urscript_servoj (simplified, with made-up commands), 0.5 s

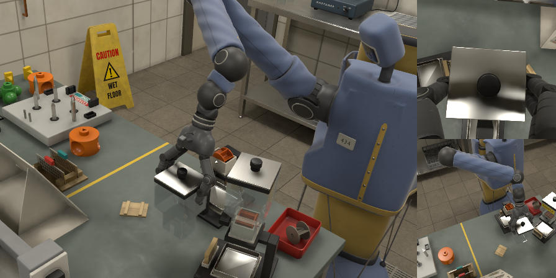R joints -30 139 42 112 -65 18 -110, 769 -330 171, 35 -5 -93, -13 -99 1, 105, tips 0 -63 177, 15 64 178, -15 64 178. Torso joints 376. Base. Camera 1635 218 975, -74 -41 -53, -53 85 8
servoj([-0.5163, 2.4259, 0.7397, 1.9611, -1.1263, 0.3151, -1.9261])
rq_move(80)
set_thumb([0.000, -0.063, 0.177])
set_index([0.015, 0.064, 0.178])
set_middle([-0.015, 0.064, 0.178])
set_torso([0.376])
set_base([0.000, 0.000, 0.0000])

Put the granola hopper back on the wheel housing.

servoj([-0.3860, 2.4527, 0.7798, 1.9028, -1.2352, 0.4740, -1.9858])
rq_move(105)
set_thumb([0.000, -0.048, 0.177])
set_index([0.015, 0.051, 0.178])
set_middle([-0.015, 0.052, 0.179])
